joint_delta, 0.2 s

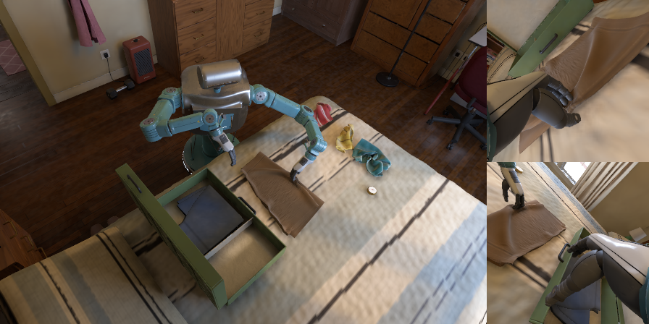R joints 126 22 -74 110 76 -84 56, 554 9 226, 0 0 -100, 84 55 0, 96, tips 16 -10 124, 21 103 125, 4 103 126. L joints 50 65 -14 92 94 -77 -47, 572 406 28, 0 0 -100, -58 82 1, 31, tips 15 -24 124, 21 -70 126, 4 -70 125. Torso joints 44. Base. Camera 1492 -147 1409, -59 16 -79, 16 98 7

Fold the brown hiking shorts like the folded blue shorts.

Rt500501500i500500500m500500500 L503526520519519487532520t500511500i500490500m500490500 B500500500
